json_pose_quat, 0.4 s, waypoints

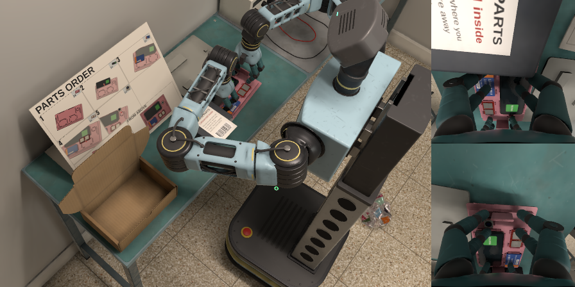R 391 -129 36, 2 5 -100, -100 -8 -3, 44, tips 19 -30 131, 19 30 131, -19 30 131, -19 -30 131. L 392 22 37, 3 -6 -100, 100 1 3, 44, tips 19 30 131, 19 -30 131, -19 -30 131, -19 30 131. Base. Camera -27 799 1247, 24 -45 -86, -83 -56 6
{"right": {"position": [0.391, -0.129, 0.036], "rotation": [0.025, -0.736, 0.676, 0.007], "gripper": 0.044, "thumb": [0.019, -0.030, 0.131], "index": [0.019, 0.030, 0.131], "middle": [-0.019, 0.030, 0.131], "ring": [-0.019, -0.030, 0.131]}, "left": {"position": [0.392, 0.022, 0.037], "rotation": [0.032, 0.703, 0.710, -0.013], "gripper": 0.044, "thumb": [0.019, 0.030, 0.131], "index": [0.019, -0.030, 0.131], "middle": [-0.019, -0.030, 0.131], "ring": [-0.019, 0.030, 0.131]}, "base": [0.000, 0.000, 0.000]}

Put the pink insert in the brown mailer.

{"right": {"position": [0.393, -0.122, 0.039], "rotation": [0.025, -0.710, 0.703, 0.006], "ring": [-0.019, -0.031, 0.131]}}
